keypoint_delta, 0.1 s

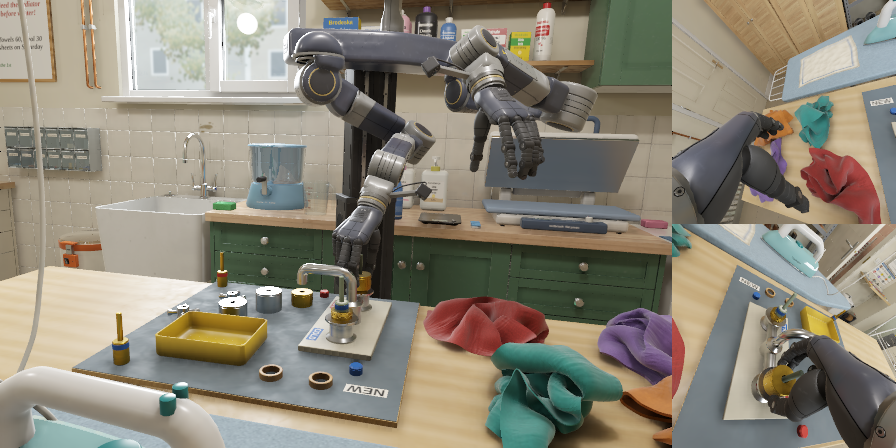R 55 268 876, 1 100 0, -58 1 -81, 42, tips 15 19 124, 24 75 126, 7 76 125, -10 41 66, -21 39 60. L 268 42 783, 0 100 0, -28 0 96, 96, tips 15 12 123, 21 -106 124, 4 -106 125, -13 -107 122, -28 -104 102. Base. Camera 352, 0 18 98, 100 -3 0

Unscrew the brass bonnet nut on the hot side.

R500498499494501479505500518t501516497i499493499m499493498r500500497l501500497 L500500500500500501500500501 B500500500
